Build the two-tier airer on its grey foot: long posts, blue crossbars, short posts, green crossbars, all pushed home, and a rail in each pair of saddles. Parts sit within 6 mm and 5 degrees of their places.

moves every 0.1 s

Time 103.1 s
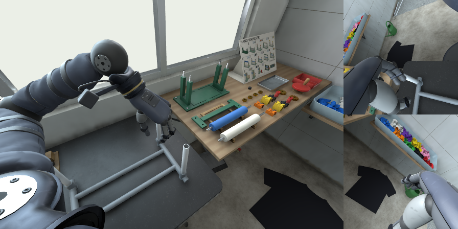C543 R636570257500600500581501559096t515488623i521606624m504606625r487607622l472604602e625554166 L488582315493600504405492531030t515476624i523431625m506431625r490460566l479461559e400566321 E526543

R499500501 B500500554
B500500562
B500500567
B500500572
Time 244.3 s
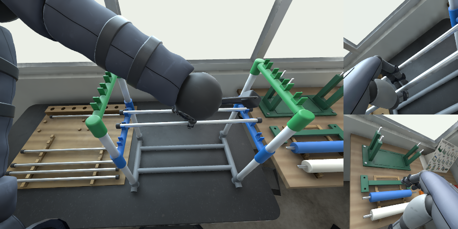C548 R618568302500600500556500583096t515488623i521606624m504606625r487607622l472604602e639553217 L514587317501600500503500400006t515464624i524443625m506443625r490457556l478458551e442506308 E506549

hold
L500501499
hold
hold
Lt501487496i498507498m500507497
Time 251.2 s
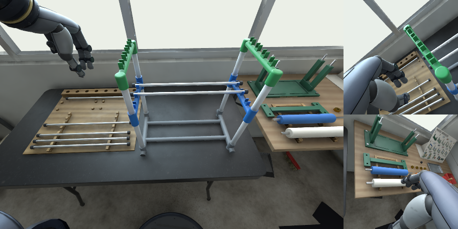C548 R618568302500600500556500583096t515488623i521606624m504606625r487607622l472604602e639553216 L447548327501600500504500400017t515469624i524437625m506437625r490460566l478461560e375527273 E506549

L453531523
L456533525
L458535526
L460537527
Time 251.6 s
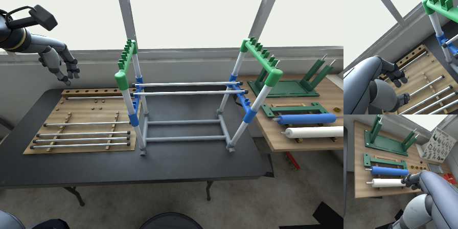C548 R618568302500600500556500583096t515488623i521606624m504606625r487607622l472604602e639553217 L427562338501600499504499400017t515469624i524437625m506437625r490460566l478461560e367541264 E506549

L461539527
L464542525501500501500
L467545524
L470548522
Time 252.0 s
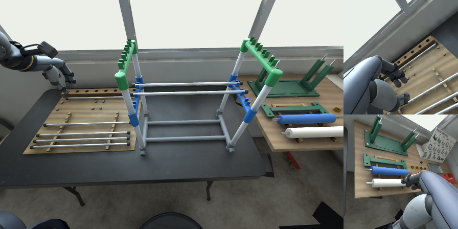C548 R618568302500600500556500583096t515488623i521606624m504606625r487607622l472604602e639553217 L408582350500600500504500400017t515469624i524437625m506437625r490460566l478461560e365549259 E506549

L474550520
L478553517
L482555515e502502505
L486556512e503501509
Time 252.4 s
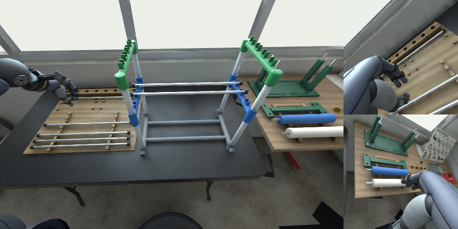C548 R618568302500600500556500583096t515488623i521606624m504606625r487607622l472604602e639552216 L398603357500600500504500400017t515469624i524437625m506437625r490460566l478461560e365551260 E506549

L490555509e504502513
L494550506e505503514
L497543504e504503514
L499536502e503505512
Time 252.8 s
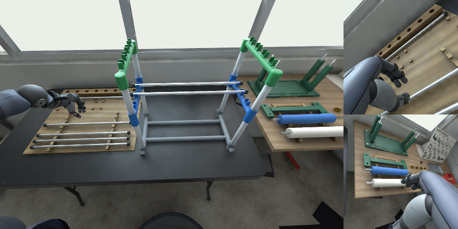C548 R618568302500600500556500583096t515488623i521606624m504606625r487607622l472604602e639553216 L394628360500600500504500400017t515469624i524437625m506437625r490460566l478461560e367552265 E506549

L500530501e503506511
L501522501e503504509
L500515500e502503506
L500507500e501501503
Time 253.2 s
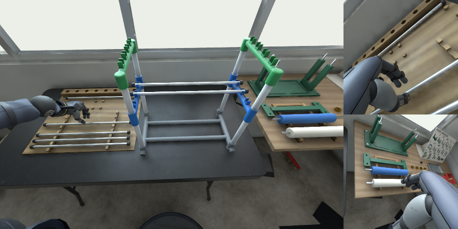C548 R618567302500600500556500583096t515488623i521606624m504606625r487607622l472604602e639553217 L394637361500600500504500400017t515469624i524437625m506437625r490460566l478461560e368553269 E506549

Le500501502
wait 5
L500499500
hold
hold
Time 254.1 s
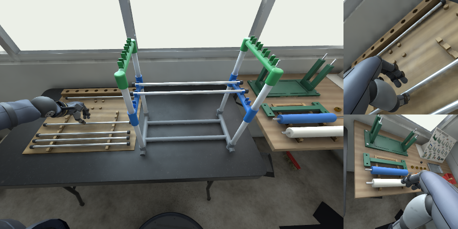C548 R618567302500600500556500583096t515488623i521606624m504606625r487607622l472604602e639553217 L394638361500600500504500400017t515469624i524437625m506437625r490460566l478461560e368553269 E506549

hold
L501507501
L501513501
L501515501
